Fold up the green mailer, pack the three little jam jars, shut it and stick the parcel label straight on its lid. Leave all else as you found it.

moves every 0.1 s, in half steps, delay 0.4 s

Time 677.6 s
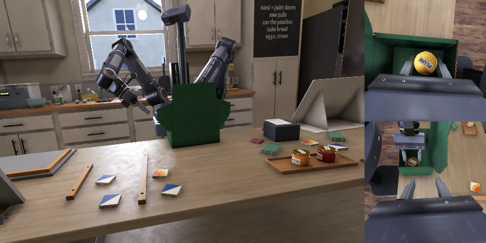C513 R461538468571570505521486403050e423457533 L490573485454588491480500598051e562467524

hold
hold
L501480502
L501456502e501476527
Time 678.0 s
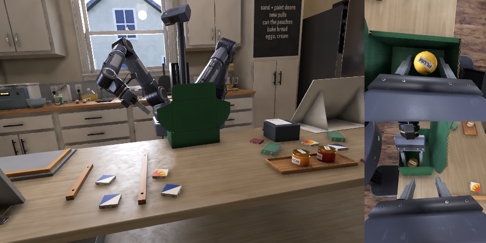C513 R461538468571570505521486403050e423457533 L490575485454588491480500598064e562467523

L501422502
L507404505
L541410512
L579442521
L610472527
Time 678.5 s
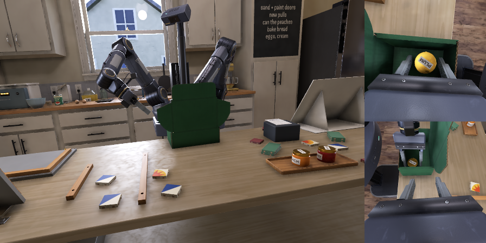C513 R461538468571570505521486403050e423457533 L490571485454588491480500598064e562465526

L623490529
L629500532
L626500531
L632500533
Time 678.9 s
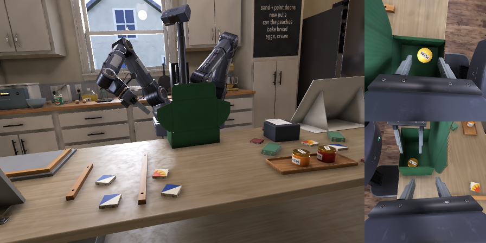C513 R461538468571570505521486403050e423457533 L498554487454588490480500598064e571457538

L633500530500498500500
L627502520500496500500
L626502502502490499503
L610504459502474499500
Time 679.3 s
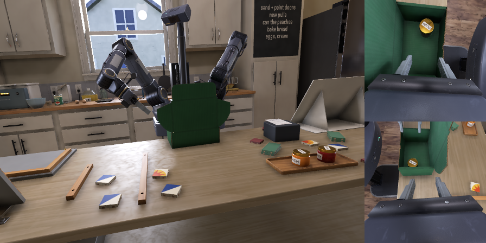C513 R461538468571570505521486403050e423457533 L523553492454588490480500598064e586455550

L588504416500458500500
L572506386500448500500
L564506379499446498500
L560506376499444498500
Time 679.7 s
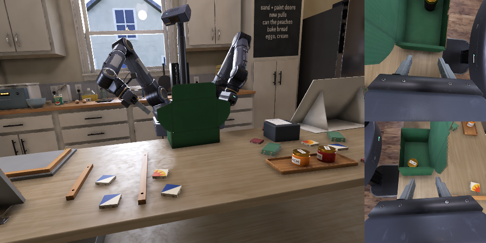C513 R461538468571570505521486403050e423457533 L550553496454588489477500597064e595454562

L560506376499444498504e481522428
L560506376500444500500
L558504377499444498500
L562506375499442498500
